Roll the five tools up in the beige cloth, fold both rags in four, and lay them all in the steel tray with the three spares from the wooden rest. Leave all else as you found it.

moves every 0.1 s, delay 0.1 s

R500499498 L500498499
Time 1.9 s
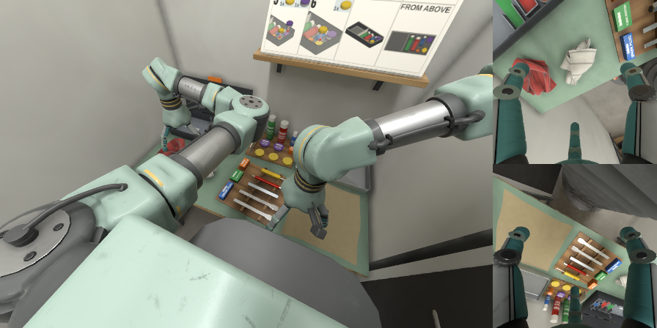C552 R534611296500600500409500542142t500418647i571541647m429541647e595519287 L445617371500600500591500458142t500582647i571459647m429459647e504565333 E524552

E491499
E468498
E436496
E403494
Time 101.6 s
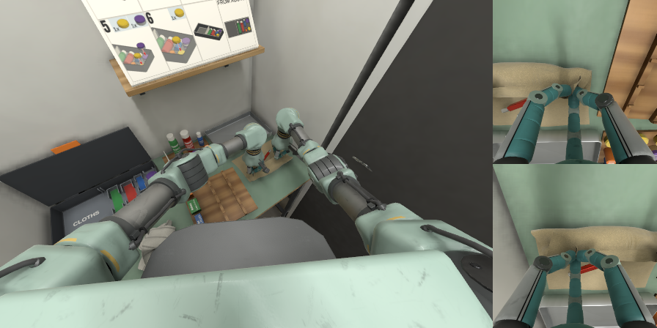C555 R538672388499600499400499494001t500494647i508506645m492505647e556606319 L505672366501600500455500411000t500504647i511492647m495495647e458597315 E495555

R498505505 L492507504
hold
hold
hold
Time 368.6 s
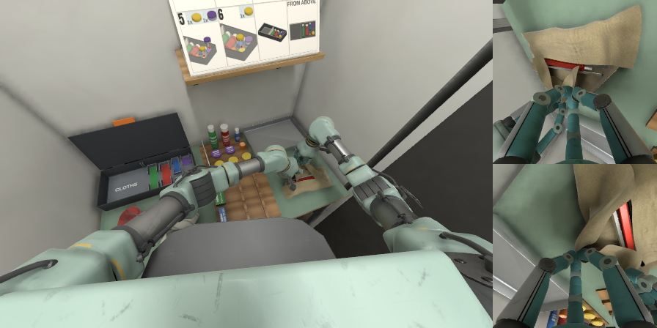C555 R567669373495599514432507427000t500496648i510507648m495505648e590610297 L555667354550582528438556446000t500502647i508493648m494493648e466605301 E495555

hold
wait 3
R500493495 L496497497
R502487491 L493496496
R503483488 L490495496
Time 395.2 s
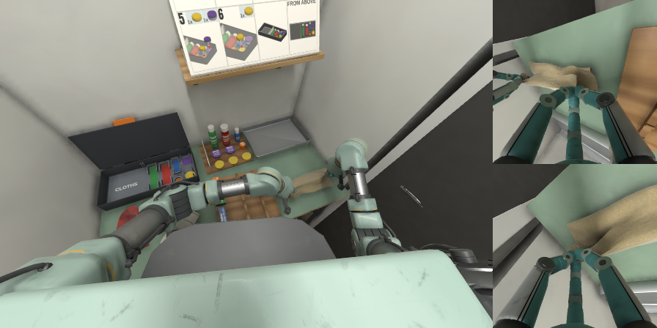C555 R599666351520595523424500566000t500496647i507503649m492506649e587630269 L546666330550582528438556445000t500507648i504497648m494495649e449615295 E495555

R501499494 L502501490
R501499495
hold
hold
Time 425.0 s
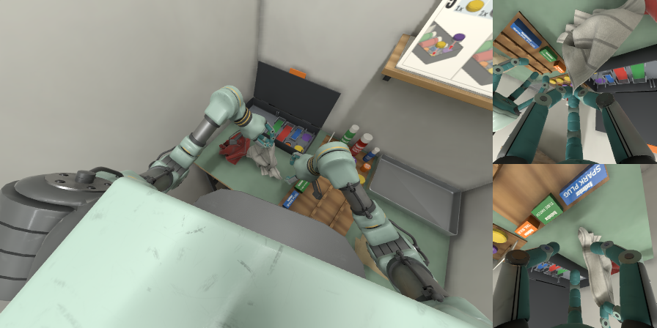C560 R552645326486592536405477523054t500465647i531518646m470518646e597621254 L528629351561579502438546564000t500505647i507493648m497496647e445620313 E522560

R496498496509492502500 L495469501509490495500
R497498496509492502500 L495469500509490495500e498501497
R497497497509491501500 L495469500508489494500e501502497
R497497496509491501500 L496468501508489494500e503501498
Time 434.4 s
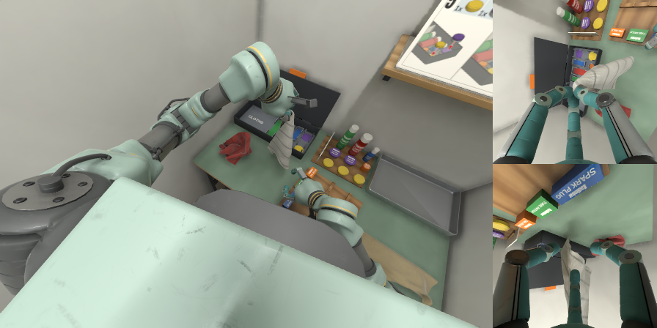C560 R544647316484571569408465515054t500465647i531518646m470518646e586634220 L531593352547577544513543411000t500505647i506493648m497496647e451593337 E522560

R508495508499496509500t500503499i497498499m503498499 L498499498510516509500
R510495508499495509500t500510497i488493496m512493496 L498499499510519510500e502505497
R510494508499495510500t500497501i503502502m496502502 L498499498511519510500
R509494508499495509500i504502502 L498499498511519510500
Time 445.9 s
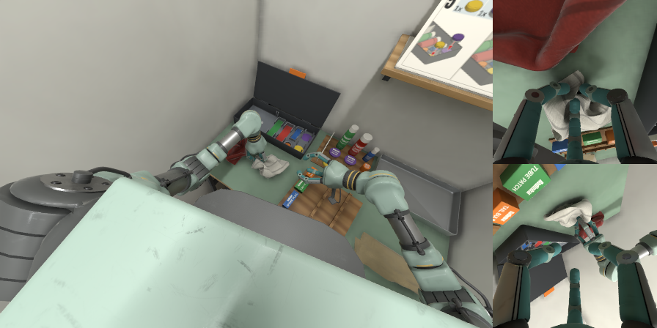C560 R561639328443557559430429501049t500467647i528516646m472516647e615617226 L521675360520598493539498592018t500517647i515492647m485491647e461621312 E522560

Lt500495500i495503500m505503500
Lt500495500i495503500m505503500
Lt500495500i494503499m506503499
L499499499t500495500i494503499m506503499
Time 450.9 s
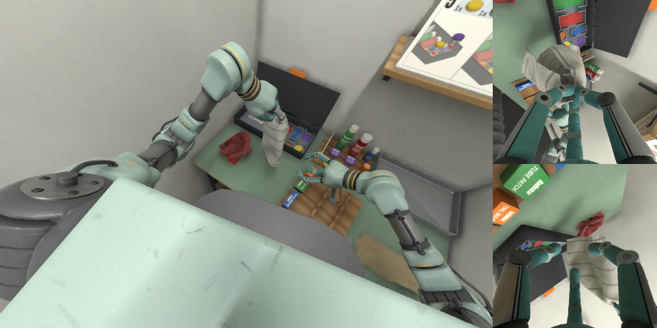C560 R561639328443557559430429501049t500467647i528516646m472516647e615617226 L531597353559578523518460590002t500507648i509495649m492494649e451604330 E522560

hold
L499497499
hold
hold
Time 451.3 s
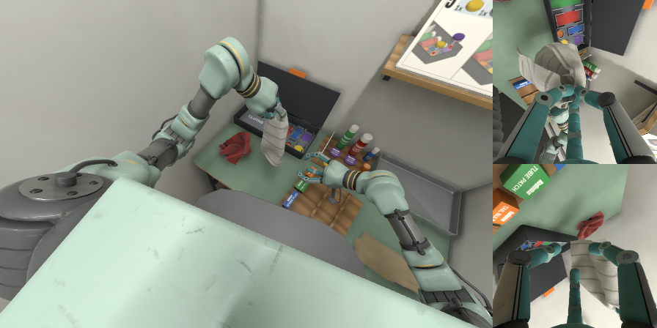C560 R561639328443557559430429501049t500467647i528516646m472516647e615617226 L531595352560577523517460590002t500507648i509495649m492494649e452603331 E522560

hold
hold
hold
hold
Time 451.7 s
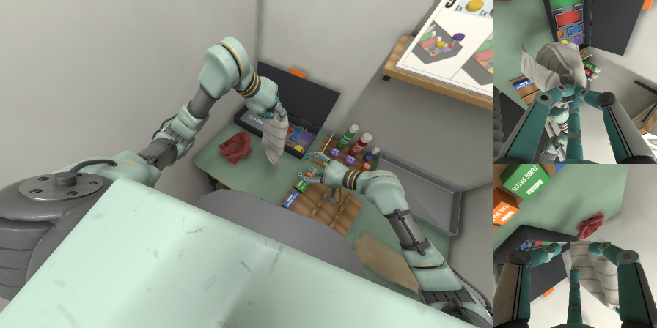C560 R561639328443557559430429501049t500467647i528516646m472516647e615617226 L531595352560577523517460590002t500507648i509495649m492494649e451603331 E522560

hold
hold
hold
hold
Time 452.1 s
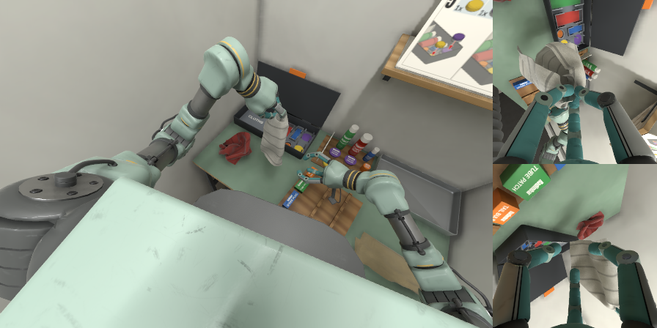C560 R561639328443557559430429501049t500467647i528516646m472516647e615617226 L531595352560577523517460590002t500507648i509495649m492494649e451603331 E522560

hold
hold
hold
hold
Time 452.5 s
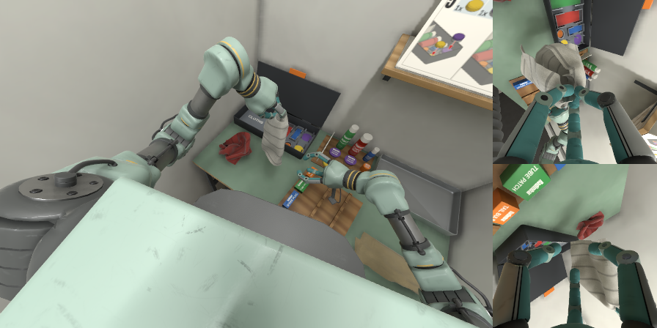C560 R561639328443557559430429501049t500467647i528516646m472516647e615617226 L531595352560577523517460590002t500507648i509495649m492494649e451603331 E522560

hold
hold
hold
hold
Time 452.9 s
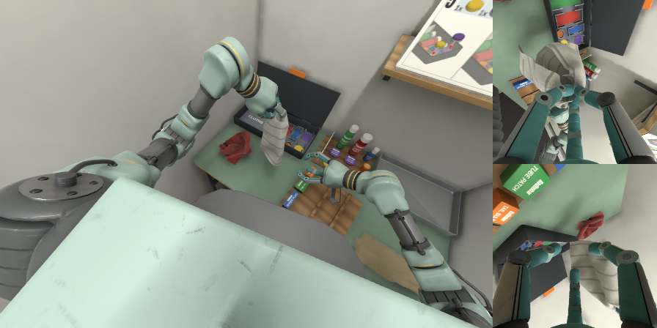C560 R561639328443557559430429501049t500467647i528516646m472516647e615617226 L531595352560577523517460590002t500507648i509495649m492494649e451603331 E522560

hold
hold
hold
hold
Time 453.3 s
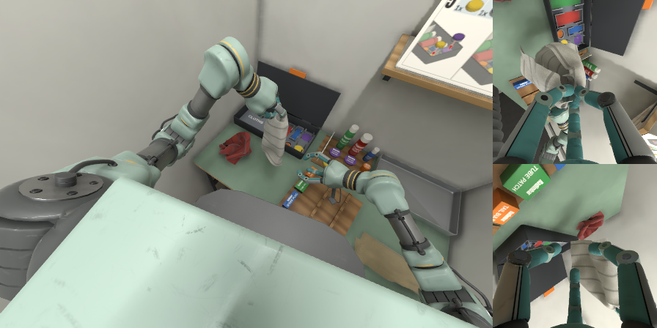C560 R561639328443557559430429501049t500467647i528516646m472516647e615617226 L531595352560577523517460590002t500507648i509495649m492494649e451603331 E522560

hold
hold
hold
hold
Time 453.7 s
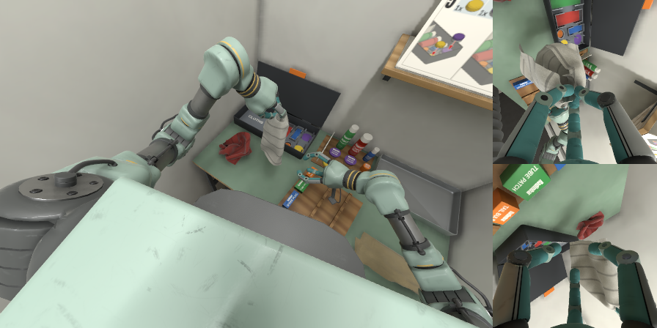C560 R561639328443557559430429501049t500467647i528516646m472516647e615617226 L531595352560577523517460590002t500507648i509495649m492494649e451603331 E522560

hold
hold
hold
hold
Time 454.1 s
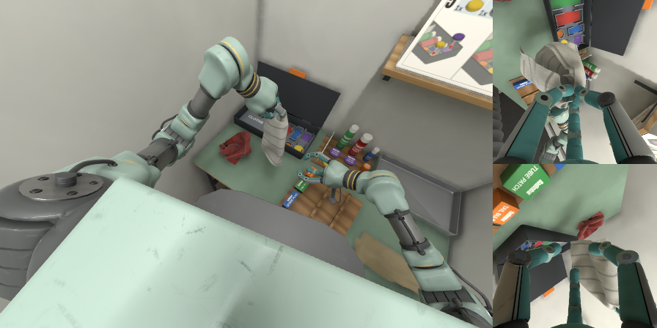C560 R561639328443557559430429501049t500467647i528516646m472516647e615617226 L531595352560577523517460590002t500507648i509495649m492494649e451603331 E522560

hold
hold
hold
hold
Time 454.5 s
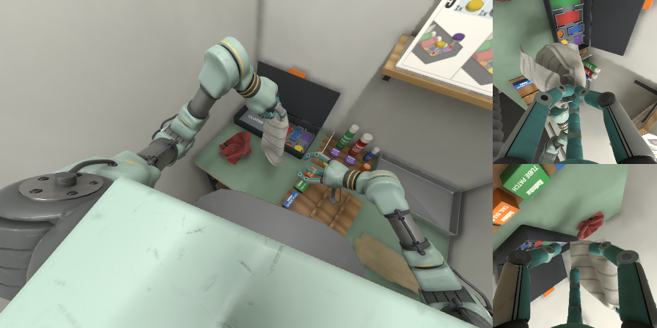C560 R561639328443557559430429501049t500467647i528516646m472516647e615617226 L531595352560577523517460590002t500507648i509495649m492494649e451603331 E522560

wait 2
R499499500501500500500 L499498499496494498500
R500499500501500501500 L499498499492488496500
R500499501502500501500 L499498499488483495500
R500499501502500502500 L500498499486481494500
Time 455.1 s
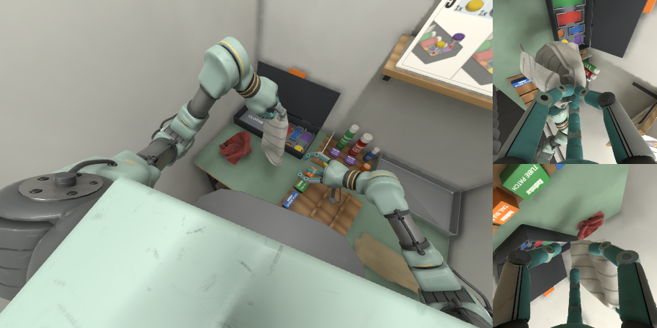C560 R561639328442557559430429500049t500467647i528516646m472516647e615617226 L531595352560577523512463592002t500507648i509495649m492494649e451603331 E522560

R500499501502500502500 L500498498485481494500e500498501
R501499501502500502500 L500498498485481494500
R501498500502500502500 L499498498486481494500
R501499500502500502500 L499498499486481494500
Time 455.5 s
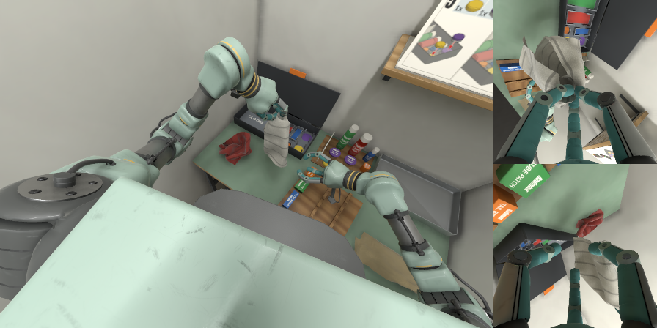C560 R562639329441554560432427499049t500467647i528516646m472516647e614617225 L531595352560577524487480597002t500507648i508495648m492494649e450601332 E522560

R500499500502500502500 L499498499486481494500
R500499501502500502500 L499498499485482494500
R500499501502500502500 L499498499485482494500e500499501
R500499501502500502500 L499498499485481494500
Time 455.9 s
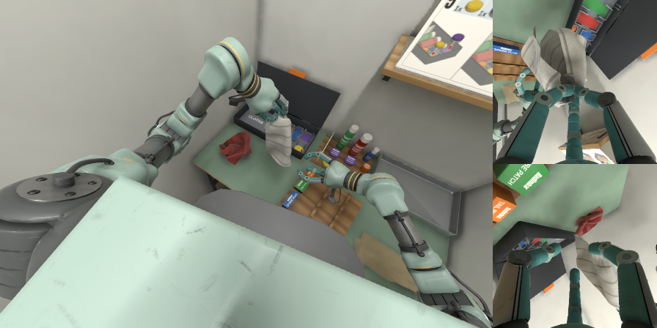C560 R562639329440551561433425497049t500467647i528516646m472516647e614618225 L531595352560577524465498594002t500507648i508495648m493494649e448600333 E522560

R500499500502500502500 L499498499486481494500
R500499500502500502500 L500498499486481494500
R500499501502500502500 L499497499486481494500
R500499501503500502500 L499497499486481494500
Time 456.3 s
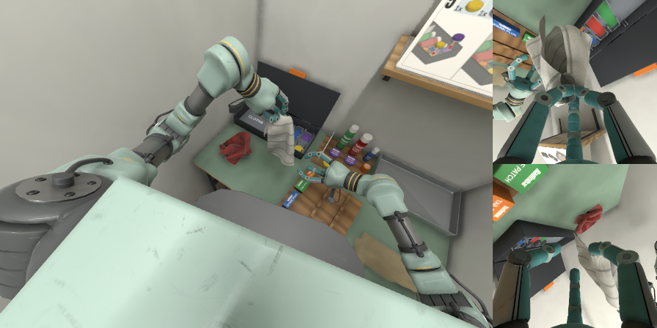C560 R562639329439548562435424495049t500467647i528516646m472516647e613619224 L531595352560577524447515583002t500507648i508495648m493494649e448599333 E522560

R500498501 L499498499486481494500e500500500
R501499500502501502500 L499498499486482493500
R501499500502500502500 L499498499485482493500
R500499500502500502500 L499498498485481494500
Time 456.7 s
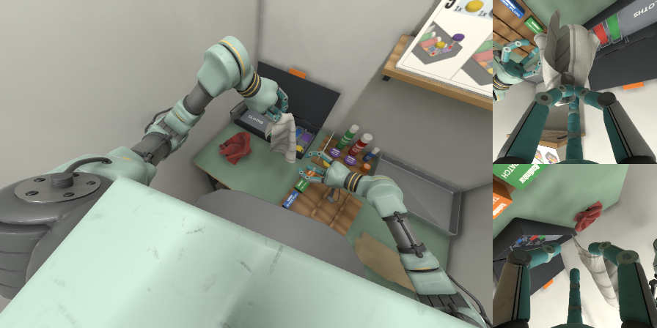C560 R563639330438546564437423494049t500467647i528516646m472516647e613619224 L531594353560577524434530569002t500507648i508495648m493494649e447599334 E522560

R500499501502500502500 L499498499485481494500
R500499501502500502500 L500498499486481494500
R501499501502500502500 L500498499486481494500e501500501
R501499501502500502500 L499498499486481494500
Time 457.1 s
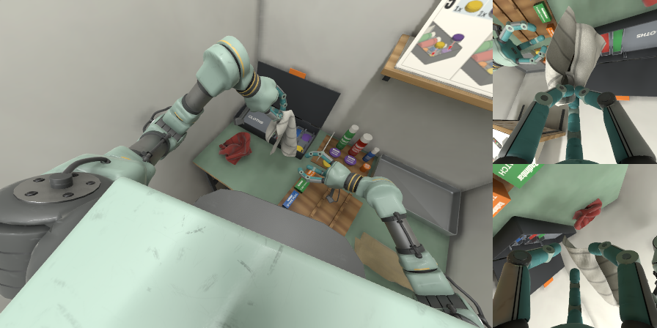C560 R563639331437543565438422492049t500467647i528516646m472516647e612620223 L531594352560576524424545547002t500507648i508495648m493494649e446598334 E522560

R501499501502500501500 L499498498486482494500
R500498500502500502500 L499498499485482494500
R500498500503500502500 L499498499485481494500
R500499500 L499498499485481494500
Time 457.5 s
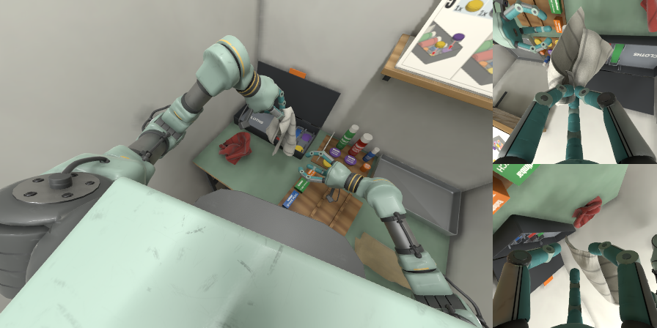C560 R563639331436540565440421490049t500467647i528516646m472516647e611620223 L531594352560576524420556522002t500507648i508495648m493494649e445597335 E522560

R500499501502500502500 L499498499486481494500e501499501
R500499501502500502500 L500498499486481494500
R500499501502500502500 L500498499486481494500
R500499500502500502500 L500497499486481494500
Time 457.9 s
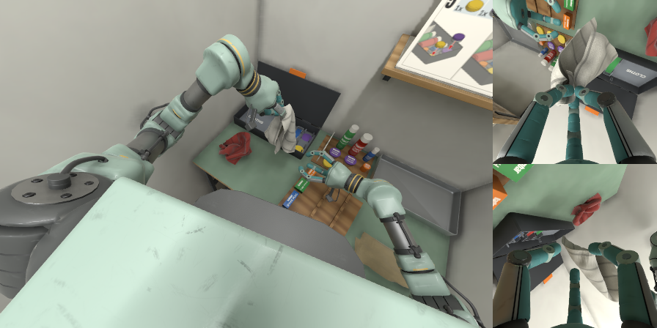C560 R564639332435537566442420488049t500467647i528516646m472516647e610621222 L531594353559577524422562495002t500507648i508495648m493494649e445596335 E522560

R500499500502500502500 L499497499486481494500
R500499501502500502500 L499498498486482493500
R500499501502500502500 L499498498485482493500e500501499
R501499501502500502500 L499498499485481493500
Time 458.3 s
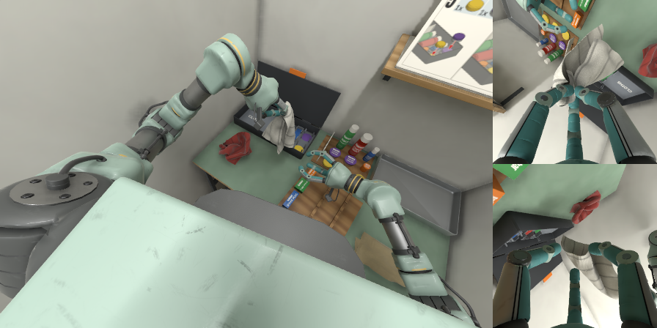C560 R564639332434534567444418486049t500467647i528516646m472516647e609622222 L531593352560576525432564465002t500507648i508495648m492494649e444594336 E522560

R501499501502500502500 L499498499485481494500
R501499501502501502500 L499498499486481494500
R500499500502501502500 L499498499486481494500
R500499500503500502500 L499498499486481494500
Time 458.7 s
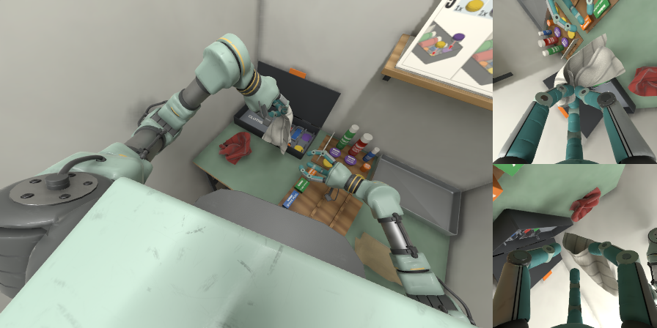C560 R564639333434531568446417485049t500467647i528516646m472516647e608622222 L531593352560577524444561444002t500507648i508495648m492494649e443594336 E522560

R500499500 L500498499485482494500e501499501
R500499501502500502500 L500498499485482494500
R500499501502500502500 L500498499485482494500
R500499501502500502500 L499498499486481494500
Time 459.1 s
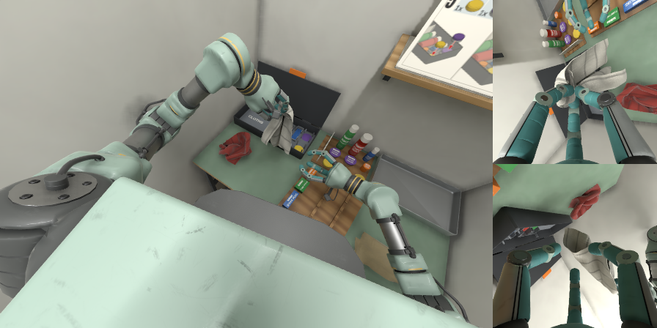C560 R564639333433528569447417482049t500467647i528516646m472516647e607623222 L531593353559577524462553425002t500507648i508495648m492494649e443593337 E522560

R500499500502500502500 L499498498486481494500
R500498500502500502500 L499497498486481494500e501498501
R500498501502500502500 L499498498486481494500
R501499501502500501500 L500498499485481494500
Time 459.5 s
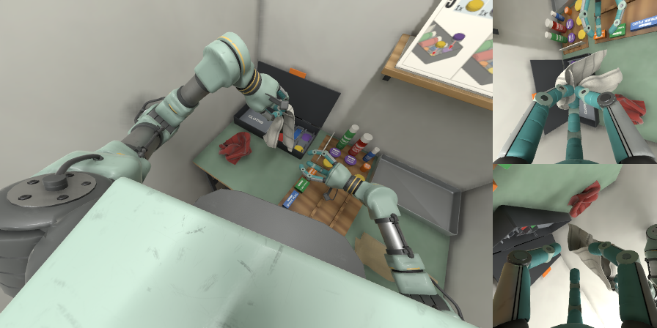C560 R564639334432525569449416481049t500467647i528516646m472516647e605624222 L531593352559577524483542411002t500507648i508495648m492494649e442591337 E522560

R501499501502500502500 L500498499485481494500
R501499500502500502500 L500498499486482494500
R500499500 L499498499490487496500
hold
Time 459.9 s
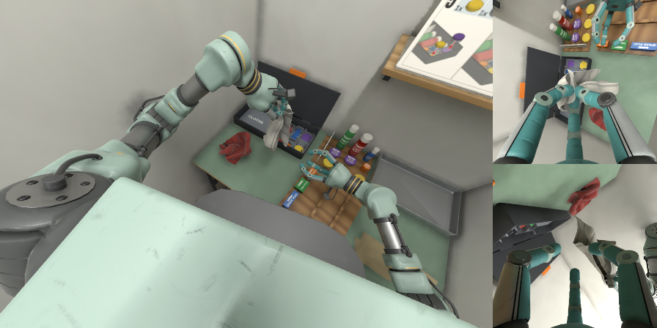C560 R565639334432521570452415479049t500467647i528516646m472516647e604625222 L531593352559577524507524403002t500507648i508495648m492494649e441590338 E522560

hold
hold
hold
hold
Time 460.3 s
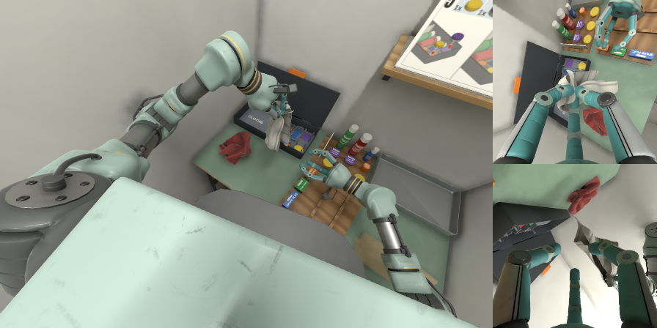C560 R565639334432521570452415478049t500467647i528516646m472516647e603625223 L531592353559577524512521403002t500507648i508495648m492494649e441590338 E522560

hold
R498498500
hold
hold
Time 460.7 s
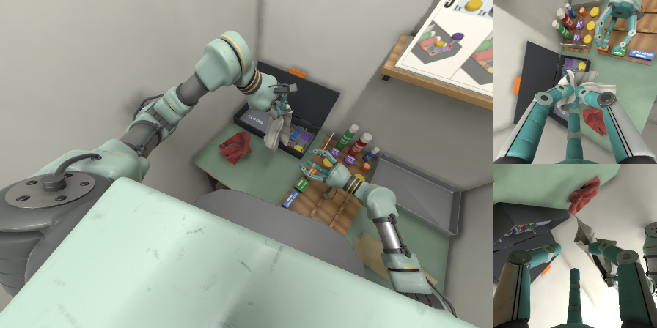C560 R565639334432521570452415478049t500467647i528516646m472516647e603625223 L531592353559577524512521403002t500507648i508495648m492494649e441590338 E522560

hold
hold
hold
R498499500
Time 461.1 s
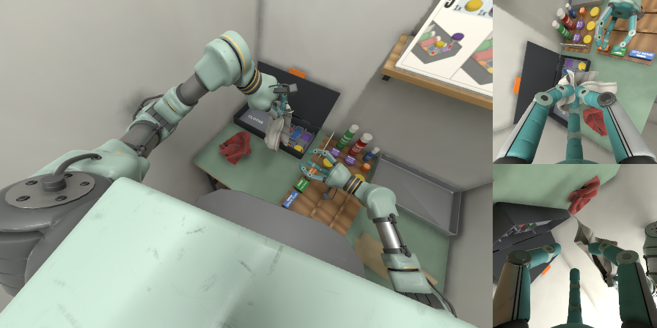C560 R565639335432521570452415478049t500467647i528516646m472516647e603625223 L531592353559577524512521403002t500507648i508495648m493494649e441590338 E522560

hold
hold
hold
hold
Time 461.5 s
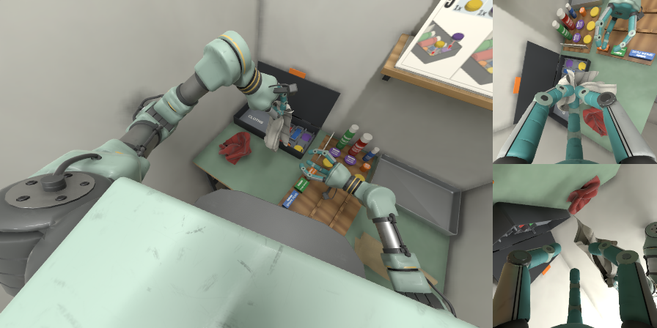C560 R565639335432521570452415478049t500467647i528516646m472516647e603625223 L531592352559577524512521403002t500507648i508495648m493494649e441590338 E522560

hold
hold
hold
hold
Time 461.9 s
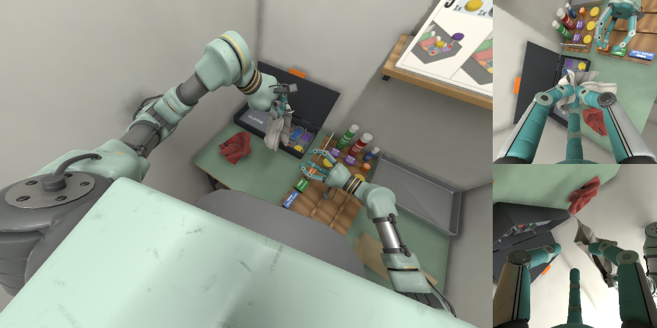C560 R565639335432521570452415478049t500467647i528516646m472516647e603625223 L531592353559577524512521403002t500507648i508495648m493494649e441590338 E522560

hold
hold
hold
hold
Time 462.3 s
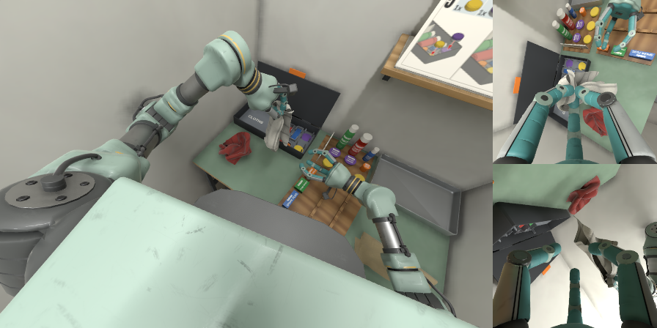C560 R565639335432521570452415478049t500467647i528516646m472516647e603625223 L531592353559577524512521403002t500507648i508495648m493494649e441590338 E522560

hold
R494496503502501501500
R489493506503501502500
R485491509504501503500
R485490509504501504500
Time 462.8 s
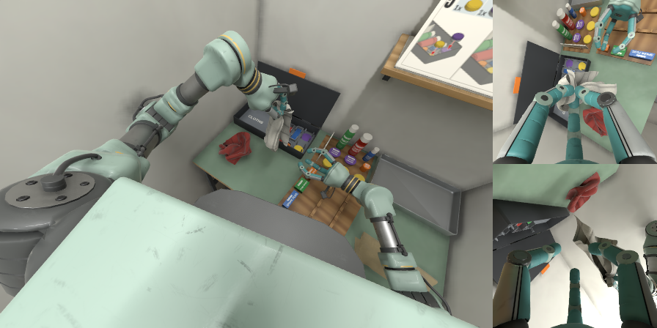C560 R563638336432518571453415477049t500467647i528516646m472516647e602626223 L531592353559577524512521403002t500507648i508495648m493494649e441590338 E522560

R485490510505501504500
R484490510505501504500
R484490510505501504500
R484490510504502504500
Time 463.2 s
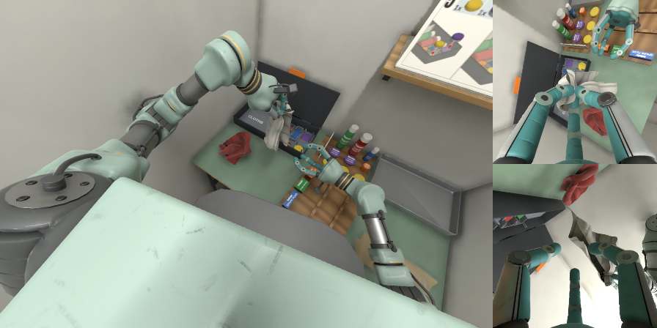C560 R558635339432511572457414473049t500467647i528516646m472516647e597628226 L531592353559577524512521403002t500507648i508495648m493494649e441590338 E522560

R484490510504502504500
R485491509504501504500
R489493506
R493496503
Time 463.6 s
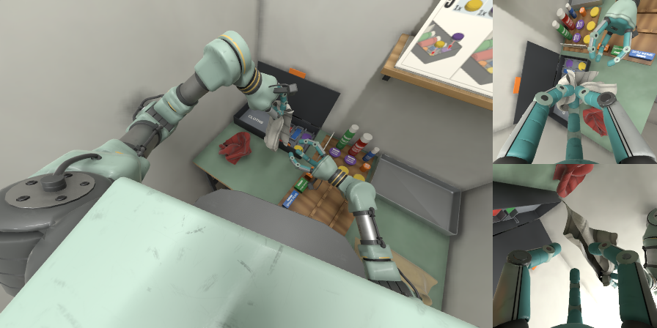C560 R554632343433505574460413469049t500467647i528516646m472516647e592631228 L531592353559577524512521403002t500507648i508496648m493494649e441590338 E522560

hold
hold
hold
hold
R495498504t500503499i497499499m503498499
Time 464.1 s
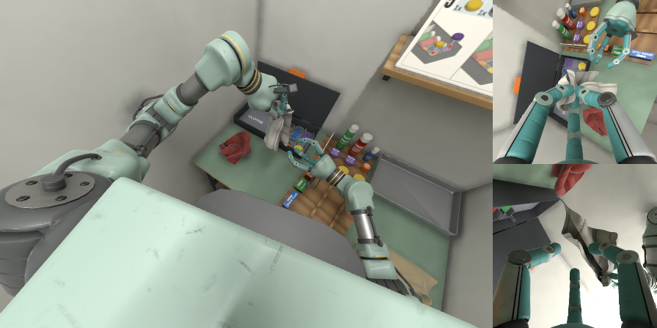C560 R553632343433504574461413469049t500467647i528516646m472516647e591631229 L531592353559577524512521403002t500507648i508496648m493494649e441590338 E522560

R491497508t500507498i492496497m509495497
R487496511t500503499i497498499m504498499
R486496512t500506499i493496498m508496498
R486497512t500497501i503502502m496503502
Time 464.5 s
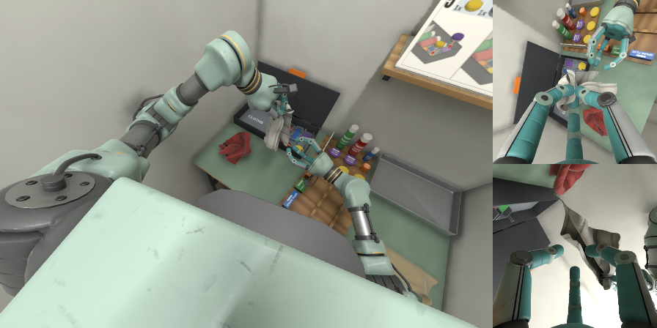C560 R551631346433504574461413469038t500472645i524514645m477513645e590631231 L531592352559577524512521403002t500507648i508496648m493494649e441590338 E522560

R486497512
R486496512i505503502
R487496512
R490497508
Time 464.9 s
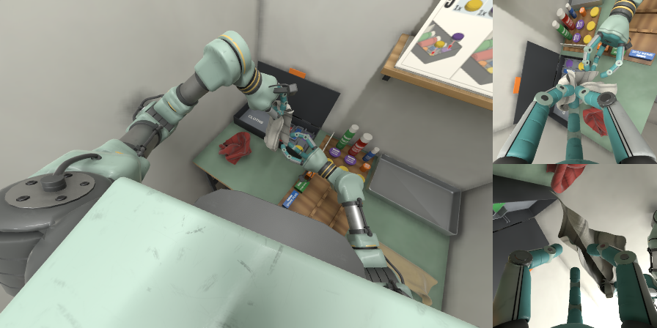C560 R546631351433504574461413469045t500469646i526515647m474515647e587631237 L531592352559577524512521403002t500507648i508496648m493494649e441590338 E522560

R494498505
hold
Rt500503500i496498500m504497500
Rt500504500i496497500m505497500
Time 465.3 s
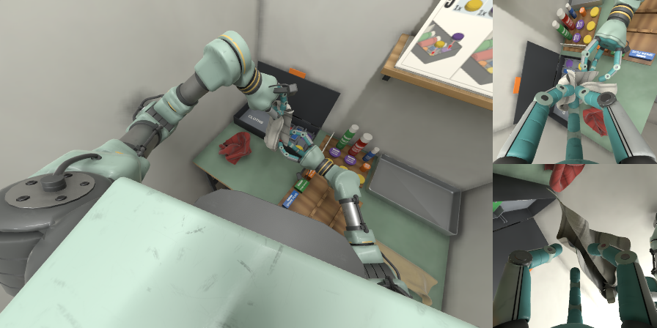C560 R545630352433504574461413469045t500469646i527516647m474516647e586631238 L531592352559577524512521403002t500507648i508496648m493494649e441590338 E522560

Ri496497500
Rt500504501i496497500m505497500
Rt500504501i496498500m505497500
Rt500504500i495498500m505497500
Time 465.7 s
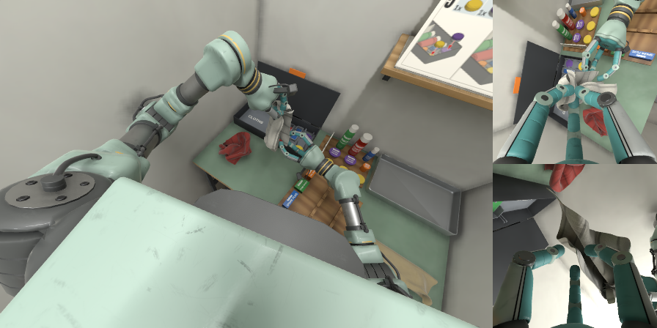C560 R545630352433504574461413469034t500474647i522512647m479512647e586631238 L531592352559577524512521403002t500507648i508496648m493494649e441590338 E522560

Rt500506500i495498500m505497500
Rt500506500i496497500m505497500
Rt500505500i496497500m505497500
Rt500506500i496497500m505497500
